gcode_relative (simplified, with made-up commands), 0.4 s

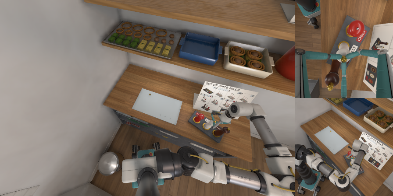R 256 -567 150, 1 0 -100, 64 -77 0, 14, tips 0 -13 167, 12 6 167, -12 7 167. Base. Camera 65 -19 1009, 48 -4 -87, -10 -100 -1

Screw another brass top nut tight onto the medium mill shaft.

G91 G1 X-0.7 Y-0.1 Z0.1 A0.1 B0.3 C-50.3 S0.0
M100 (index) -1.4 0.4 -0.1
M100 (middle) 0.5 -1.2 -0.6
